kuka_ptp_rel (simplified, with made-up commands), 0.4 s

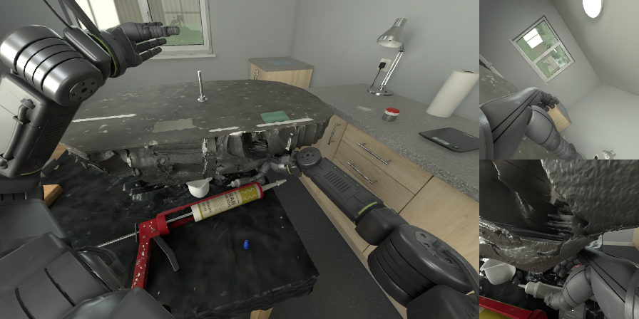R joints 75 -10 -79 39 130 -50 -14, 530 244 939, -56 54 -63, 62 78 12, 36, tips 13 15 104, 20 64 105, 5 64 105, -9 34 56, -17 33 50. L joints -4 79 56 135 48 -68 139, 424 385 1337, 90 -43 12, -43 -90 -1, 81, tips 13 10 103, 18 -89 104, 3 -89 105, -11 -90 102, -24 -88 86. Torso joints 670. Camera 128 46 1353, 68 40 -62, 51 -86 0

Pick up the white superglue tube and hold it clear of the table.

R: PTP_REL {A1 -0.35, A2 -5.11, A3 0.65, A4 -7.03, A5 -0.57, A6 -4.69, A7 -7.09}
R: GRIP(36.5)
L: PTP_REL {A1 0.00, A2 0.09, A3 -0.03, A4 0.03, A5 -0.03, A6 -0.02, A7 0.10}
